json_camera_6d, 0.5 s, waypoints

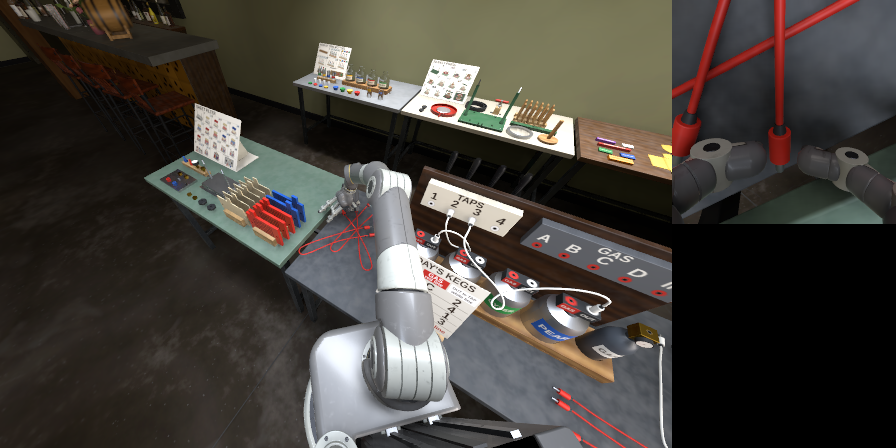R 40 -68 1204, -14 54 83, -92 25 -32, 21, tips 0 -25 159, 30 98 175, 0 20 161, -30 122 159. Base. Camera 1669, 0 -64 -77
{"arm": {"position": [0.040, -0.068, 1.204], "rotation": [0.378, 0.805, -0.458, -0.915, 0.249, -0.318], "gripper": 0.021, "thumb": [0.000, -0.025, 0.159], "index": [0.030, 0.098, 0.175], "middle": [0.000, 0.020, 0.161], "ring": [-0.030, 0.122, 0.159]}, "base": [0.000, 0.000, 0.000]}

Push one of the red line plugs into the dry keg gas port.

{"arm": {"position": [0.037, -0.054, 1.212], "rotation": [0.401, 0.777, -0.485, -0.915, 0.313, -0.255], "gripper": 0.028, "thumb": [0.000, -0.027, 0.158], "index": [0.030, 0.120, 0.161], "middle": [0.000, 0.024, 0.160], "ring": [-0.030, 0.125, 0.156]}, "base": [0.000, 0.000, 0.000]}
